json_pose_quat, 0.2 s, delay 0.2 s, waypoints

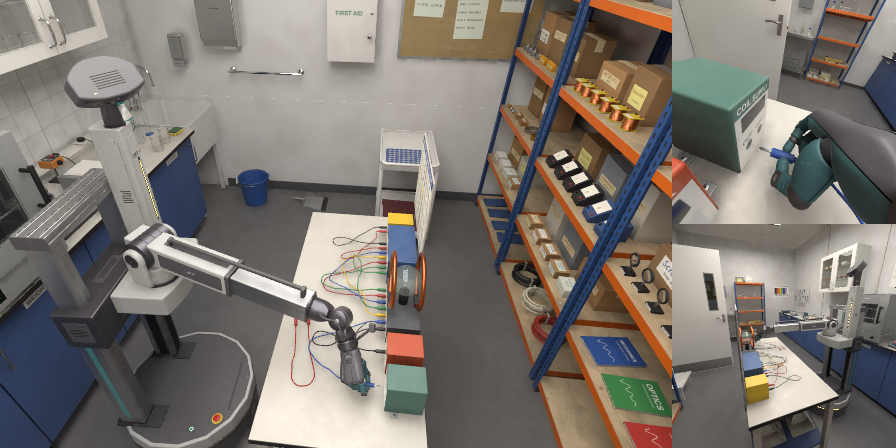R 837 -354 30, 45 -4 -89, -8 -100 0, 0, tips 18 36 104, 19 58 104, 7 33 71, -8 29 64, -17 31 57. Base. Camera 772 -1040 1152, -5 81 -59, 100 6 1
{"arm": {"position": [0.837, -0.354, 0.030], "rotation": [0.010, 0.972, -0.038, 0.233], "gripper": 0.000, "thumb": [0.018, 0.036, 0.104], "index": [0.019, 0.058, 0.104], "middle": [0.007, 0.033, 0.071], "ring": [-0.008, 0.029, 0.064], "little": [-0.017, 0.031, 0.057]}, "base": [0.000, 0.000, 0.000]}

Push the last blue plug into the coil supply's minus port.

{"arm": {"position": [0.847, -0.354, 0.030], "rotation": [0.012, 0.972, -0.044, 0.230], "thumb": [0.017, 0.039, 0.101], "index": [0.020, 0.052, 0.100], "ring": [-0.008, 0.029, 0.063], "little": [-0.016, 0.031, 0.058]}, "base": [0.000, -0.001, 0.000]}
